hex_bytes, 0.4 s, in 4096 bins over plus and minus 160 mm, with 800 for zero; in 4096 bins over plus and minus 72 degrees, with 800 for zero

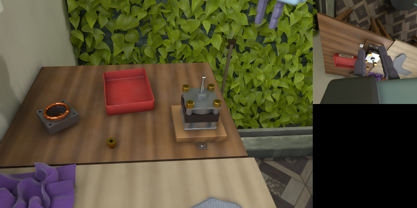R 247 227 594, 0 100 0, 60 0 -80, 26. Camera 463, 0 63 77, 100 -1 0

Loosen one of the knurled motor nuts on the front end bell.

61782A8ED8027FEC4DA33
